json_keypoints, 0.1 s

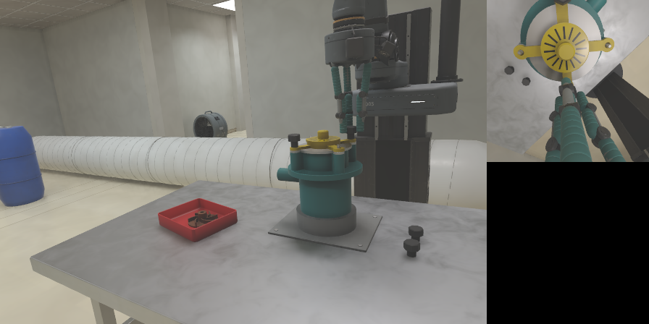R 472 0 992, -1 1 -100, -10 -99 0, 25. Camera 1204 192 1104, -81 -54 -23, -54 84 -9
{"arm": {"points": [472.4, -0.7, 1111.6, 473.9, 22.3, 991.7, 469.4, -22.4, 991.4]}}

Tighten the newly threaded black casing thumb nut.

{"arm": {"points": [472.6, -0.4, 1111.6, 482.0, 14.6, 991.5, 461.1, -15.1, 991.7]}}
